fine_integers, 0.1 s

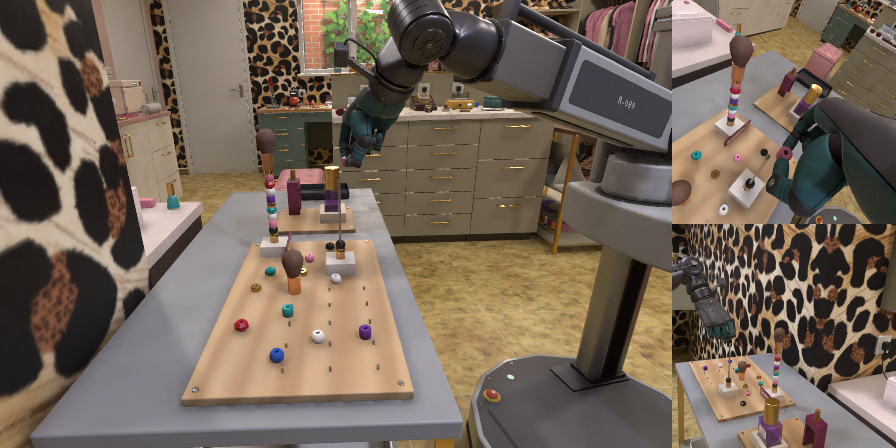R 657 -2 179, 26 3 -97, 1 -100 -3, 0, tips 18 35 104, 19 60 104, 7 33 70, -8 29 64, -17 31 56. Base. Camera 808 599 316, -20 -91 -35, -98 22 -2
65721,-156,17877,-30806,-29,-4070,0,1822,3473,10409,1890,5969,10431,712,3252,6962,-755,2894,6378,-1699,3131,5613,0,0,0

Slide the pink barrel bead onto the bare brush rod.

66193,-62,17780,-30805,-31,-4071,37,1801,3858,10118,1996,5349,10112,709,3251,6943,-773,2921,6284,-1661,3127,5655,-3,0,0
